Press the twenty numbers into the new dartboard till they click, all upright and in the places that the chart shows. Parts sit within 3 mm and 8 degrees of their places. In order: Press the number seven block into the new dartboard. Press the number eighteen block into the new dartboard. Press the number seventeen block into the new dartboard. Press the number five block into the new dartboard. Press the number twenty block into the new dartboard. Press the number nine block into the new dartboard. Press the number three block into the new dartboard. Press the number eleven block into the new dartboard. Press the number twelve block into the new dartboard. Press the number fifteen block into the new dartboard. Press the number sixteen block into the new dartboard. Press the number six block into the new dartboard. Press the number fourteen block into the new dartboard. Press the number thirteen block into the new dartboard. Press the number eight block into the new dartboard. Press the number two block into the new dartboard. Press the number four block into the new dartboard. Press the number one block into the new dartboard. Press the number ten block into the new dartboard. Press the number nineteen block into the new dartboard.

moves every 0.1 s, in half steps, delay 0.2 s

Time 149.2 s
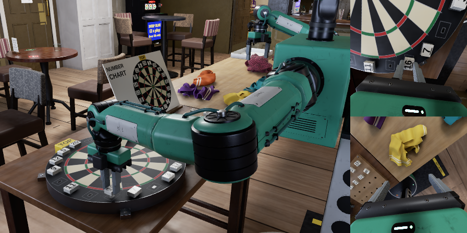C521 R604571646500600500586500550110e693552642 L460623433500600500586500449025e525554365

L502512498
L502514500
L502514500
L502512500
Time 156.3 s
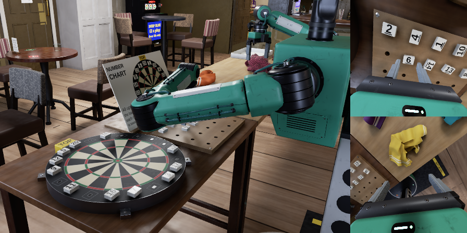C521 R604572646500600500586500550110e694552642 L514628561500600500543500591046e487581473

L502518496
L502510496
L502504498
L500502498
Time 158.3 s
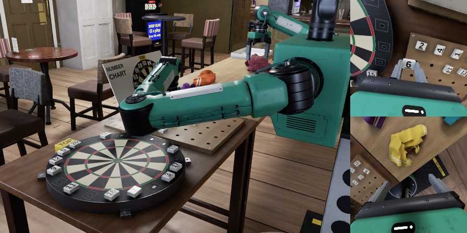C521 R604572646500600500586500550110e694552642 L492616538500600501547499588033e482573445

L452514446
L464518460500502500500
L478522474
L492524488
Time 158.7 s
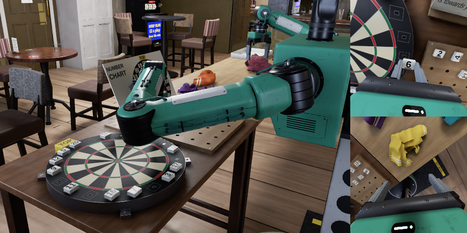C521 R604572646500600500586500550110e694552642 L482618526500600500550500587033e483573433

L500520496
hold
hold
hold
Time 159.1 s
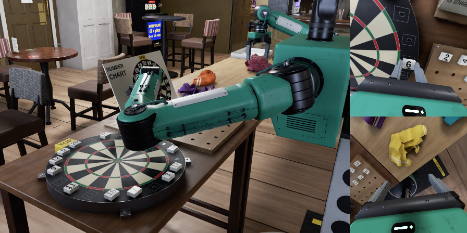C521 R604572646500600500586500550110e694552642 L480622525500600500550500587033e483575432

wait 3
L500504498
L502508498500502500500
L502512496
L502514496
L502514498
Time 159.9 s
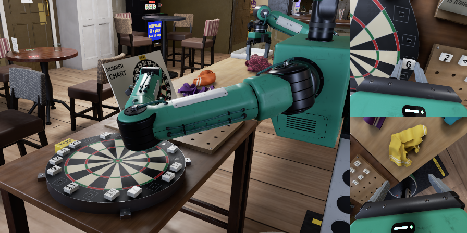C521 R604572646500600500586500550110e694552642 L480623525500600500551500586033e484575432

L502514498
L502512498
L500514498
L500514498
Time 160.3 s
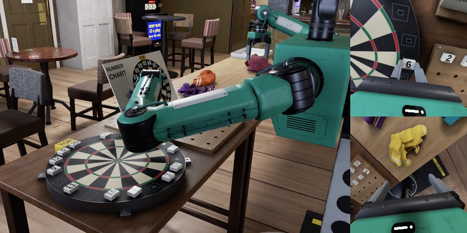C521 R604572646500600500586500550110e694552642 L481625525500600500551500586033e484577431

L500514498e498500510
L500516498e498500510
L500520498e500508512
L500526498
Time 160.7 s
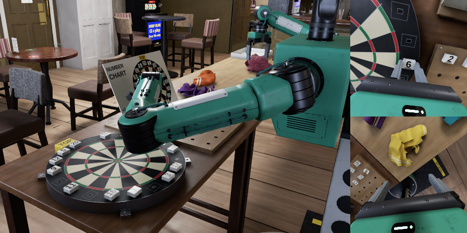C521 R604572646499600500586501550110e693552642 L481626525500600500551500586033e484576431

L500502498
hold
hold
hold
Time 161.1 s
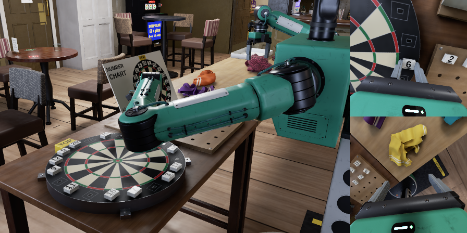C521 R604572646500600500586500550110e693552642 L481627525500600500551500586033e484576431

hold
hold
L500498498
L500496498
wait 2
L502500498
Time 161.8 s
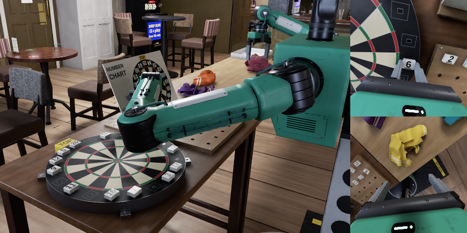C521 R604572646500600500586500550110e694552642 L481627525500600500551500586033e484576431

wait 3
L502500496500500500513
hold
hold
L502502498
L500494498
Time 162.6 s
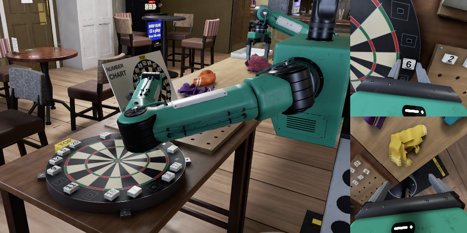C521 R604572646500600500586500550110e694552642 L481626525500600500551500586046e484576431

L500472498
L506454506
L524458524500502500500
L542474544
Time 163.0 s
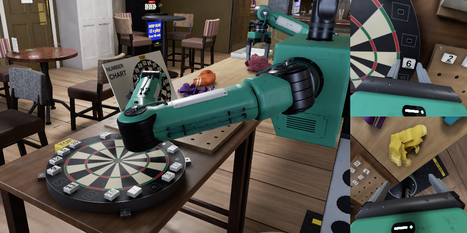C521 R604572646500600500586500550110e694552642 L481623525500600500551500586046e483574432

L558486562500504500500
L566492572
L572496576500504500500e500506598
L572500576500504500500e504504598
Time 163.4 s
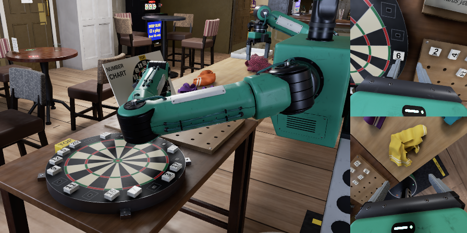C521 R604572646500600500586500550110e694552642 L490617535500600500552500585046e482574445

L572500576502504500500e510506600
L572500576502504500500e516508600
L572500576502504500500
L572502576500504500500
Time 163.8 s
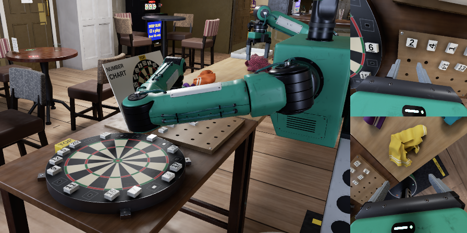C521 R604572646500600500586500550110e694552642 L504617552500600500555500584046e483575465

L570508574500504500500
L562512566502504500500
L550520550502504500500
L534524532
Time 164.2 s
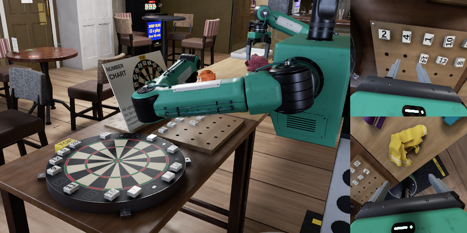C521 R604572646500600500586500550110e694552642 L518618568500600499557501582046e489576483

L518526514
L506524502
L500516498
L500508498
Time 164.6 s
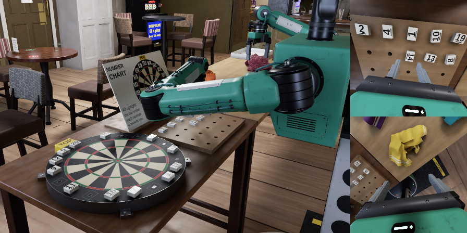C521 R604572646500600500586500550110e693552642 L524623575500600500558500581046e492579488

hold
hold
hold
hold
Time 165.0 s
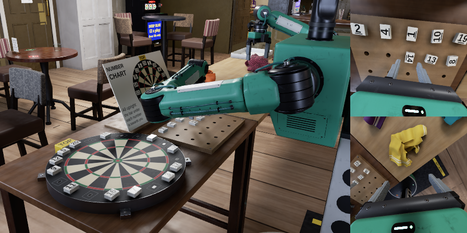C521 R604572646500600500586500550110e694552642 L524624575500600500558500581046e492579488

hold
hold
L500500496
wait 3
L498512502
L494522506
L496526504e504506506
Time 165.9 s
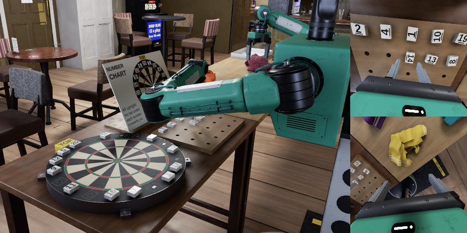C521 R604572646500600500586500550110e694552642 L524624575500600500558500581046e492580488

L498522500
L500520496
L502520496
L502516498
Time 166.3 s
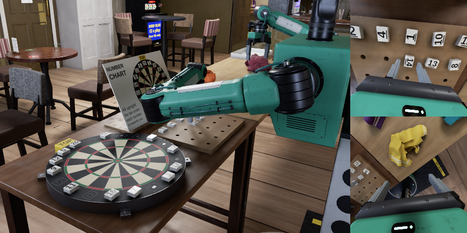C521 R604572646500600500586500550110e693552642 L523630576500600500558500581046e492581488

L500510498
hold
hold
L502500498500502500460
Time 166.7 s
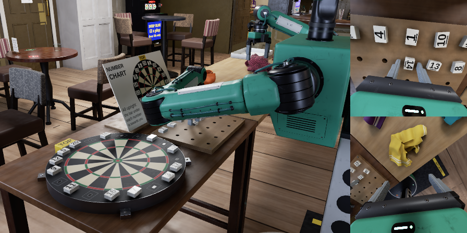C521 R604572646500600500586500550110e693552642 L523632576500600500558500581046e493582488

L502500498500502500460
L502500498500500500462
hold
L502496496
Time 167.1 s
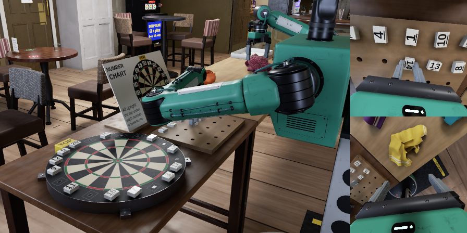C521 R604572646500600500586500550110e693552642 L523632576500600500559500581025e493582488

L502474496
L498450494
L484438478500494500500
L468442456500486500500
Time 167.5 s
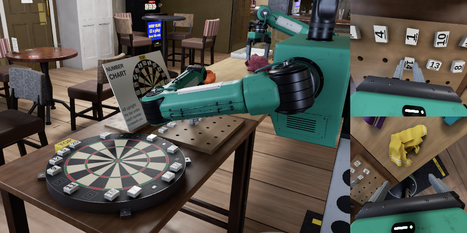C521 R604572646500600500586500550110e693552642 L523628576500600500559500581025e492580488

L448456434500476500500
L434472418500470500500
L428488410500468500500e472496406
L428496408500468500500e478496406
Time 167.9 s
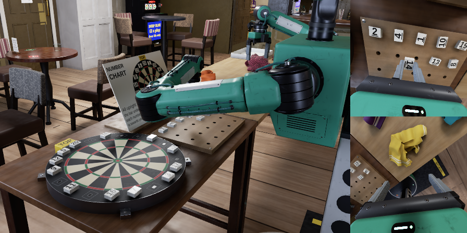C521 R604572646500600500586501550110e693552642 L515617566500600500548500588025e486576476

L428500410498466500500e484500408
L428502410498466500500e490502408
L426502410500466500500e494498406
L426500410500468500500e500500412
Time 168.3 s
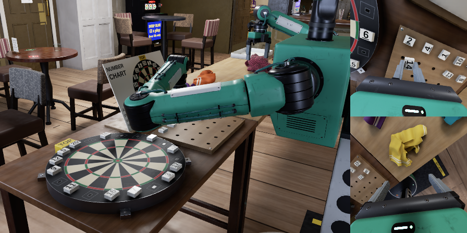C521 R604572646500600500586501550110e694552642 L498616545500600500523500597025e482575454

L428500410500468500500e504500416
L428502410500468500500e506494420
L428502410500466500500e510494422
L428500410500466500500
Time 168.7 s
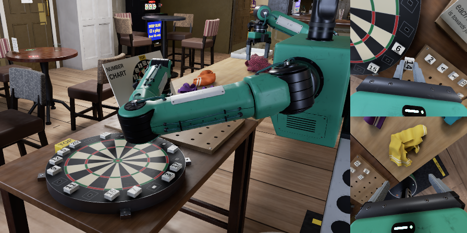C521 R604572646500600500586500550110e694552642 L485616529500600500503500600025e483574434

L428500410500466500500
L428502410500468500500
L426502410500468500500
L428502410498468500500
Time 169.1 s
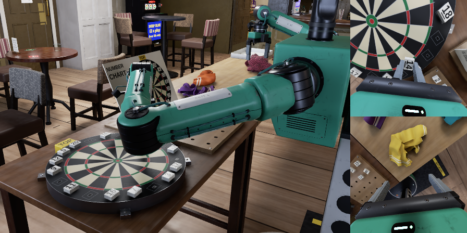C521 R604572646500600500586500550110e694552642 L469616511500600501479500598025e487572417

L428502412500468502500e514488460
L428500412500466502500
L428500410500466500500
L428502410500468500500
